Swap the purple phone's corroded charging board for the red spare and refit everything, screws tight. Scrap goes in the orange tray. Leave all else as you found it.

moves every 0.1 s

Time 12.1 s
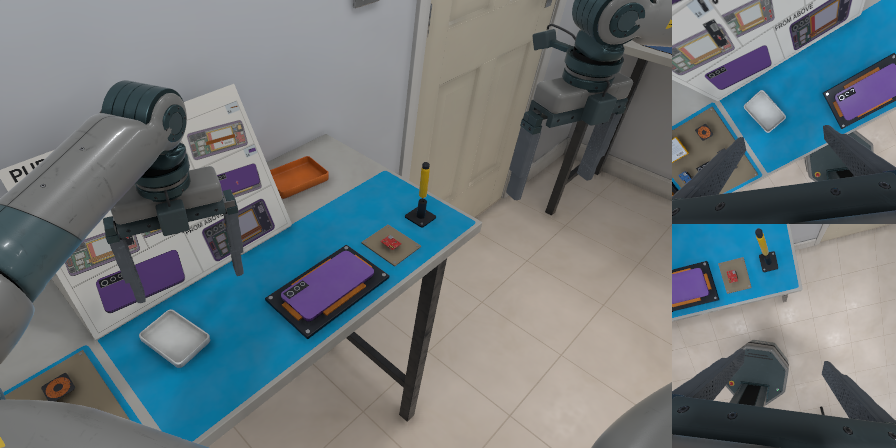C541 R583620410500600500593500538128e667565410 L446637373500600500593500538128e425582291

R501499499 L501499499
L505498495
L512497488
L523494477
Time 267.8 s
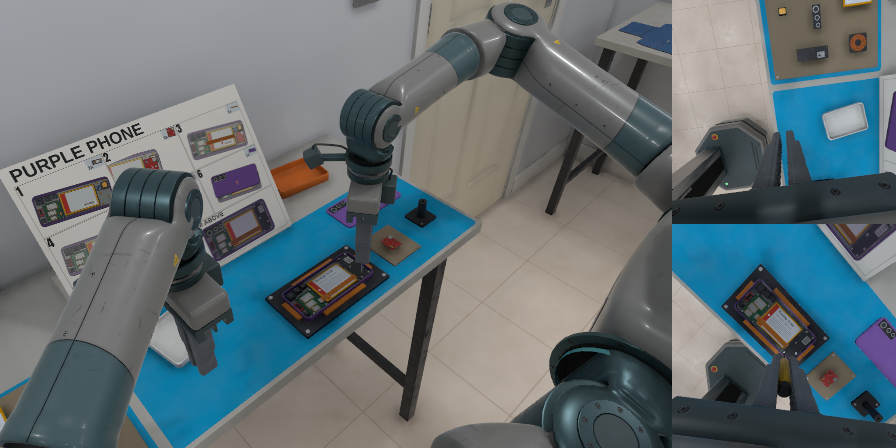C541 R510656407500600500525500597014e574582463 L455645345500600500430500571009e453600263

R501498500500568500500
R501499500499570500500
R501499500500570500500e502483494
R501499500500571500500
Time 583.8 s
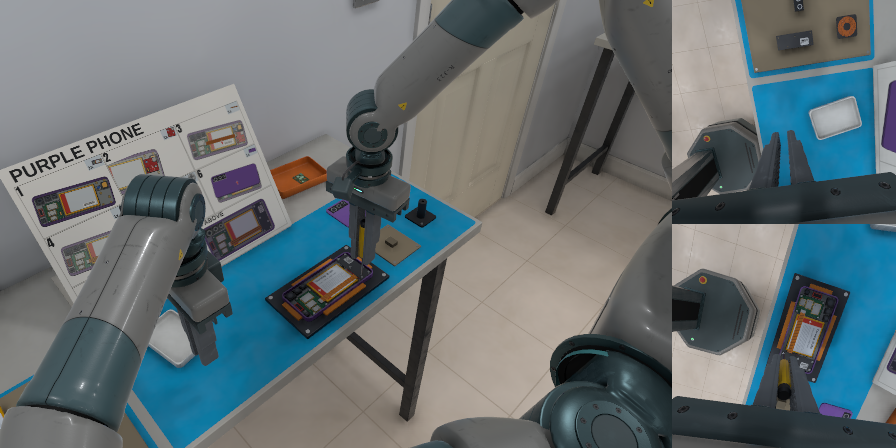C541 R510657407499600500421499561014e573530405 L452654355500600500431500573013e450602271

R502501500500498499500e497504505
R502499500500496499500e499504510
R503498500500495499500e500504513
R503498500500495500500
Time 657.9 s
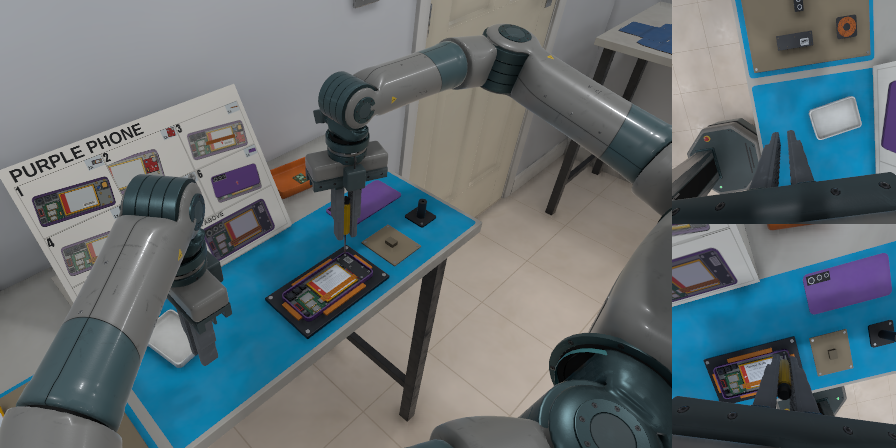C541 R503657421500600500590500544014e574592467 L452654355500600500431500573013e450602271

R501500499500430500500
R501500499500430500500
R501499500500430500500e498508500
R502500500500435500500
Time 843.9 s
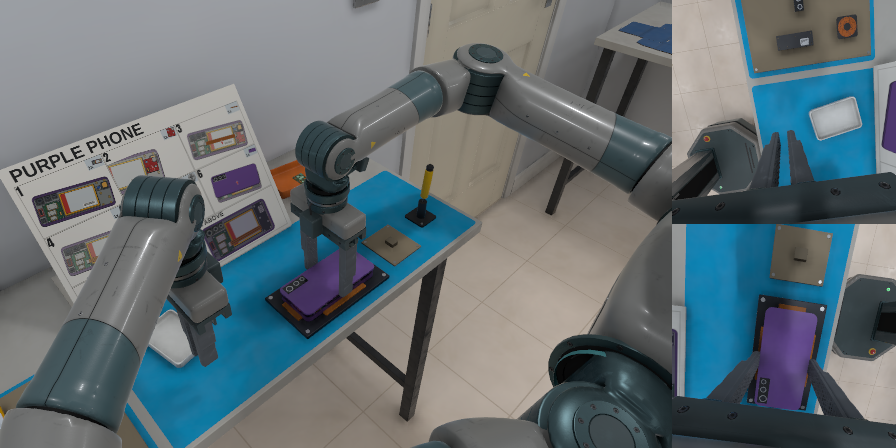C541 R495667403500600500569500428078e561597456 L452655354500600500431500573013e450602271

hold
hold
R502503500
R502506500
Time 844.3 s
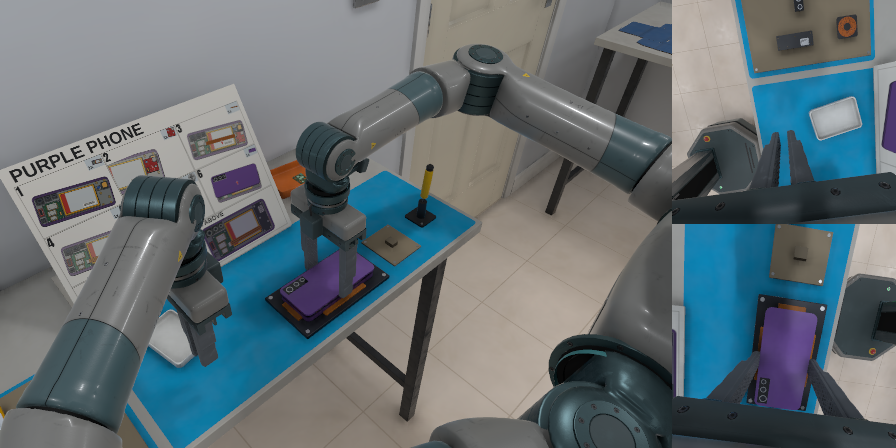C541 R495668403500600500569500428078e561597456 L452655354500600500431500573013e450602271

R502507500
R501505501
R501503500
R501503500
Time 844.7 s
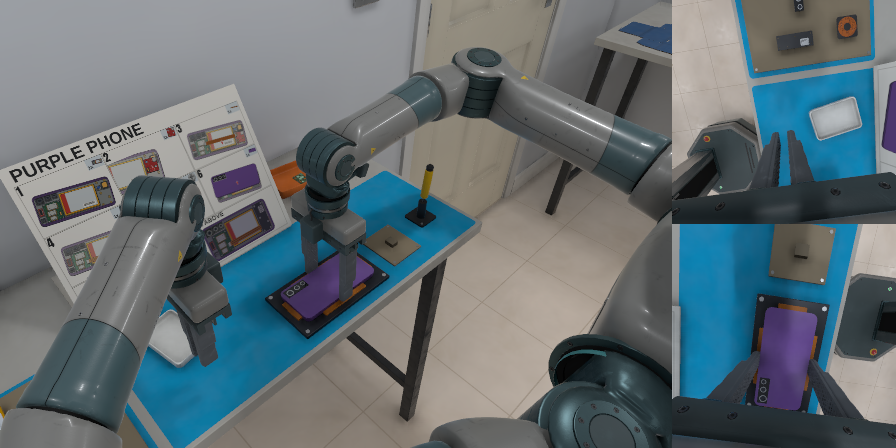C541 R495670403500600500569500428078e561598457 L452655354500600500431500573013e450602271

R501504500
R502506500
R502509500
R502512500
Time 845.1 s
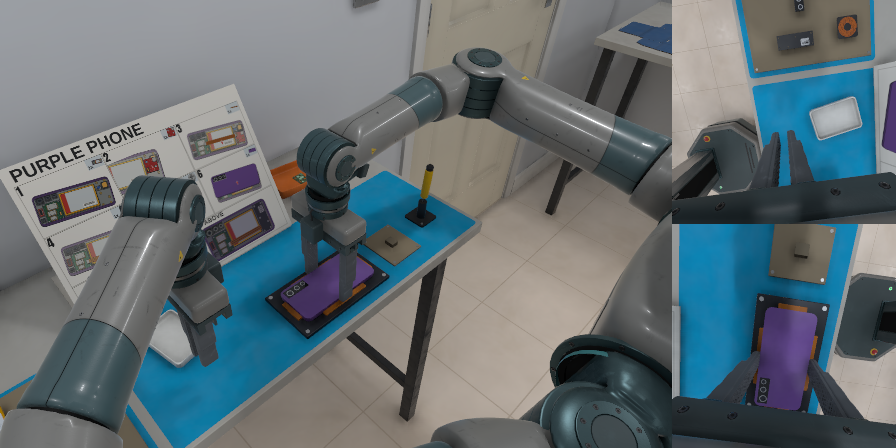C541 R495670403500600500569500428078e561599457 L452654354500600500431500573013e450602271

hold
R501512500
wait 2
R502508500
R502504500
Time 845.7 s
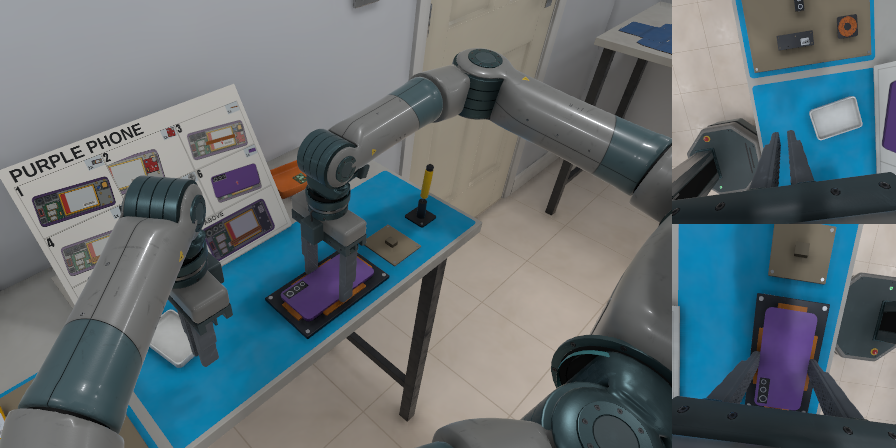C541 R495670403500600500569500428078e561599456 L452655354500600500431500573013e450602271

R502502500
R502500500500500500514
hold
hold
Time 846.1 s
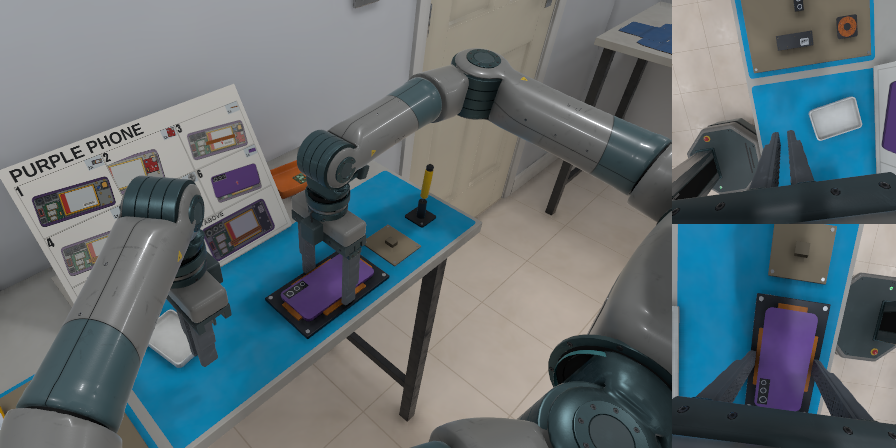C541 R495670403500600500569500428092e561599457 L451655354500600500431500573013e450602271

hold
R501496500
R501490500
R501481500
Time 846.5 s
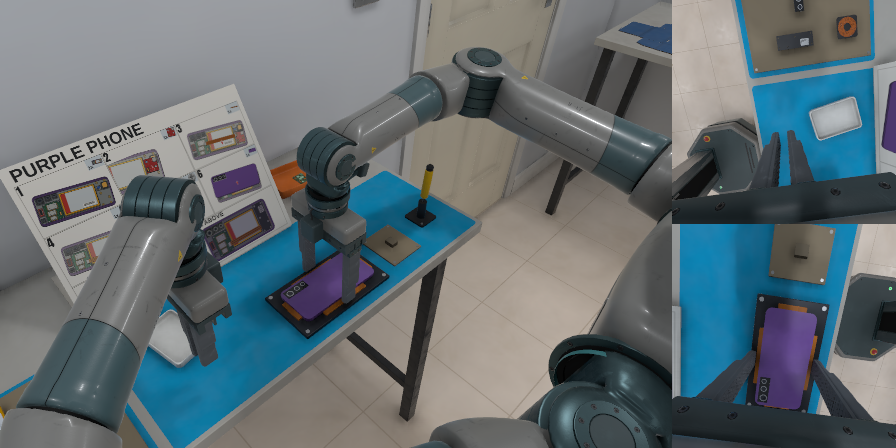C541 R495669403500600500569500428092e561598457 L452654354500600500431500573013e450602271

R502466500
R504453501500499500500
R514448503500497500500
R526450505500494500500
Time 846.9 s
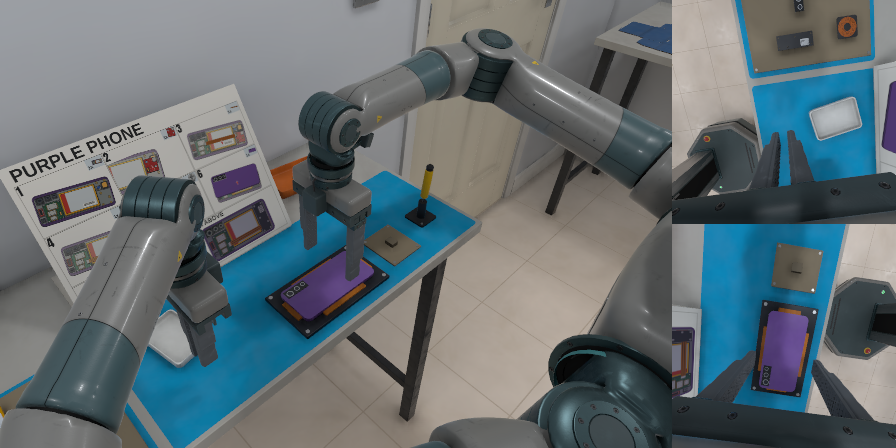C541 R497653403500600500570500429092e563590456 L452655354500600500431500573013e450602271

R542461508500491500500
R553471510500489500500
R560479512500488499500
R561482512500487499500e540488527
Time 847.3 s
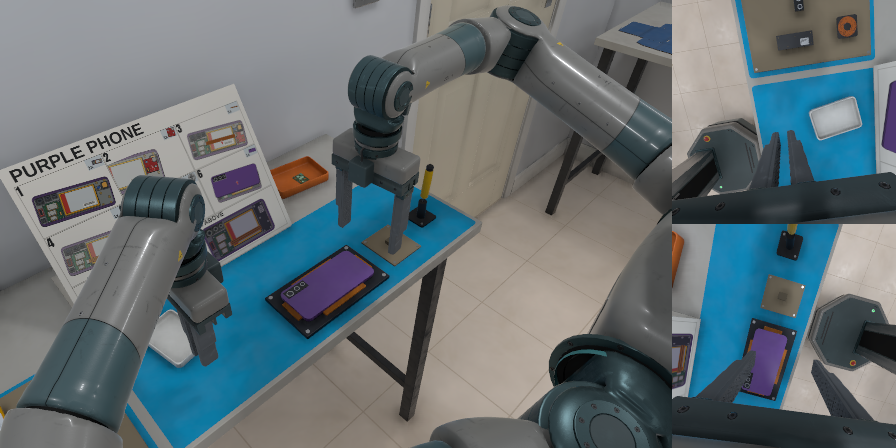C541 R515643407499600500579501439092e574584465 L452654354500600500431500573013e450602271

R560483512500487499500e540490525
R556483511500488499500
R547486509500490499500
R535490507500493499500
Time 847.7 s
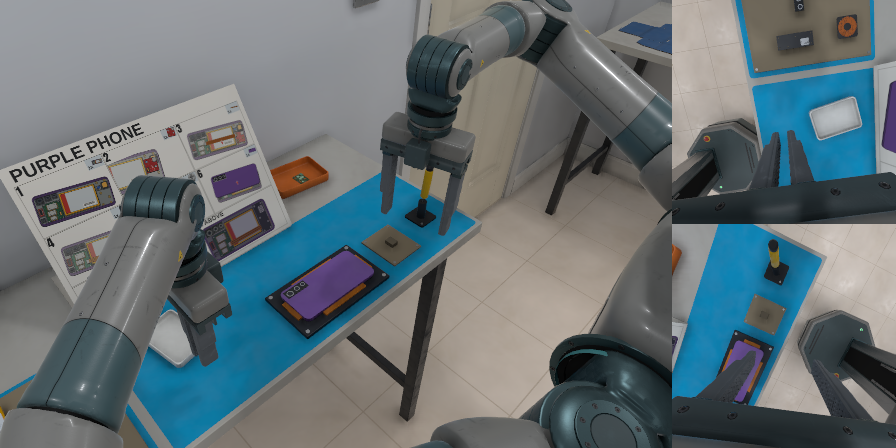C541 R533638410499600500587501451092e588580473 L452654354500600500431500573013e450602271

R520494504
hold
hold
R502500500
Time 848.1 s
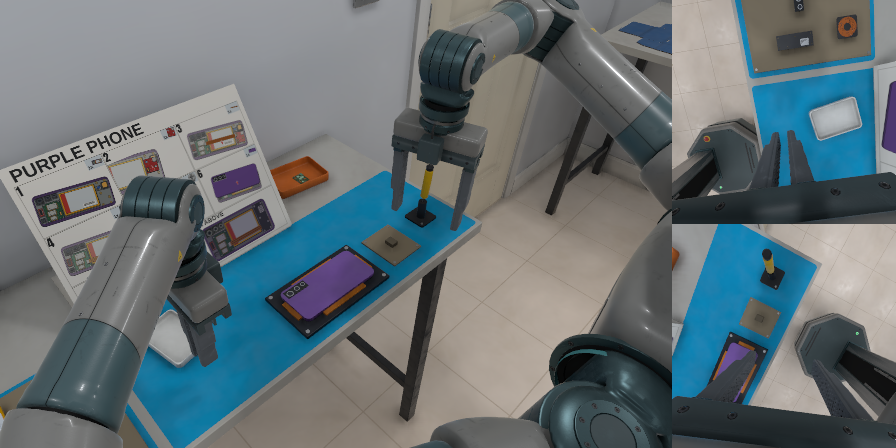C541 R536637411499600500588501452092e592580474 L452655354500600500431500573013e450602271

hold
hold
hold
hold
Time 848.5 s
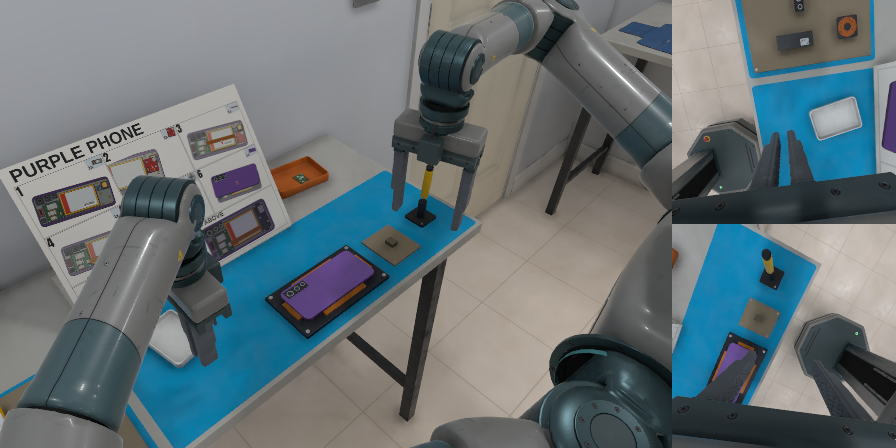C541 R536637411500600500588500452092e592580474 L452655354500600500431500573013e450602271

hold
hold
hold
hold
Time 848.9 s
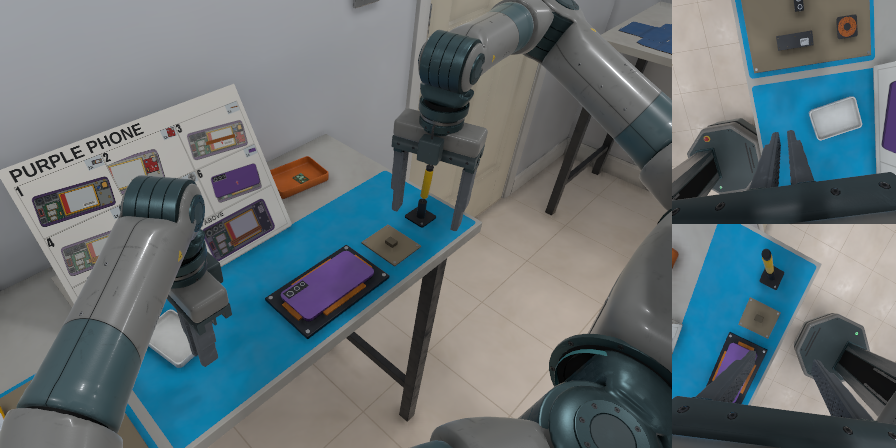C541 R536637411500600500588500452092e592580474 L452655354500600500431500573013e450602271

done
